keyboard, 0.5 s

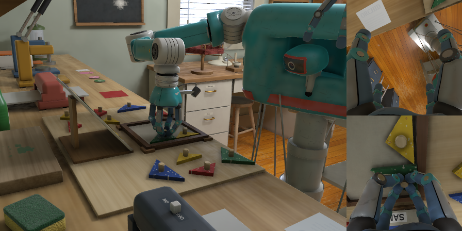R -15 328 851, -2 100 -3, -37 -3 -93, 8, tips 0 -11 122, 11 0 122, 0 10 121, -10 0 122. L 319 52 620, 0 100 0, -81 0 58, 126, tips 0 73 123, 73 0 123, 0 -73 123, -73 0 123. Base. Camera 368, 1 31 95, 100 -3 0

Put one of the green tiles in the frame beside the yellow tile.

R> d1 f1 x8 thumb 0 -3 1 index 5 0 3 middle 0 4 3 ring -4 1 2
